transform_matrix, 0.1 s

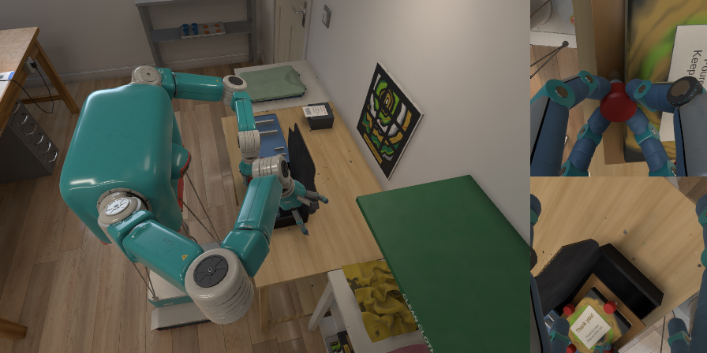R 473 -223 325, 43 4 -90, -90 9 -42, 126, tips 0 -73 123, 72 0 123, 0 72 123, -72 0 123. L 360 40 138, 0 -1 -100, 64 77 -1, 18, tips 0 16 122, 17 0 123, 0 -16 123, -15 0 122. Base. Camera 296 -665 1058, 10 61 -78, 99 -16 0
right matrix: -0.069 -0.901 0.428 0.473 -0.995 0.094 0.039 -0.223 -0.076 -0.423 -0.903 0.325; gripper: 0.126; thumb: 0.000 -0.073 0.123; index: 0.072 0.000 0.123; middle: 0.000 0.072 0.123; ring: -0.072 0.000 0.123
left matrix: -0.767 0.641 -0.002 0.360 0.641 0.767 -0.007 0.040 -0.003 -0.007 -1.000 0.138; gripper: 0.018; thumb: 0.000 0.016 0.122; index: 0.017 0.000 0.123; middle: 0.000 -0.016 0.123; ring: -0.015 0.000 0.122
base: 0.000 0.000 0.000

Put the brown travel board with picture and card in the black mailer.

right matrix: -0.068 -0.901 0.428 0.472 -0.995 0.094 0.040 -0.223 -0.076 -0.423 -0.903 0.325
left matrix: -0.752 0.659 0.009 0.364 0.659 0.752 -0.010 0.028 -0.014 -0.002 -1.000 0.135; gripper: 0.003; thumb: 0.000 -0.015 0.096; index: -0.026 -0.002 0.086; middle: 0.001 0.027 0.082; ring: 0.026 -0.002 0.077
